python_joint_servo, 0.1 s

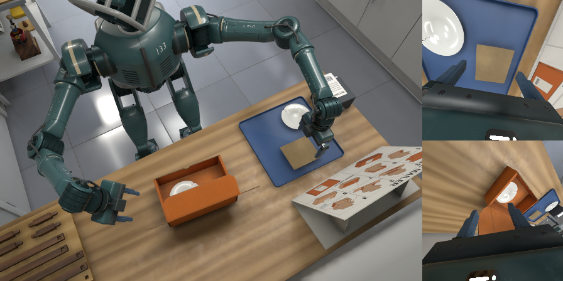R joints 86 31 -54 64 -87 105 -17, 572 -185 197, 0 42 -91, -80 55 25, 65. L joints 113 54 -123 64 -70 84 -84, 534 453 88, 0 -3 -100, 100 1 0, 110. Torso joints 261. Base. Camera 910 -34 1121, -44 14 -89, 36 93 -3
right.servo_j([1.504, 0.545, -0.948, 1.115, -1.510, 1.834, -0.305])
right.gripper.move(0.065)
left.servo_j([1.971, 0.938, -2.143, 1.118, -1.220, 1.460, -1.469])
left.gripper.move(0.110)
torso.move(0.261)
base.move(0.000, 0.000, 0.000)

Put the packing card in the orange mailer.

right.servo_j([1.503, 0.546, -0.948, 1.115, -1.510, 1.833, -0.306])
left.servo_j([1.949, 0.945, -2.154, 1.083, -1.237, 1.439, -1.444])
torso.move(0.262)
